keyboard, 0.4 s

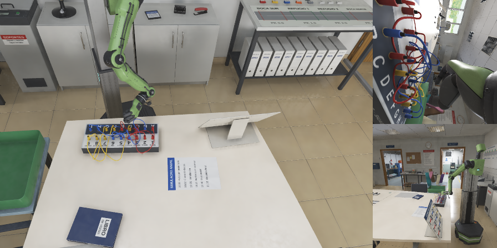R -272 1194 989, -85 44 -28, 23 -16 -96, 3, tips 18 34 104, 18 61 106, 6 43 72, -10 40 64. Base. Camera 1358, 6 77 63, 100 -8 0

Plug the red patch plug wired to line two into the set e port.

> d5 r16 w1 k1 q1 j1 z9 middle 0 1 1
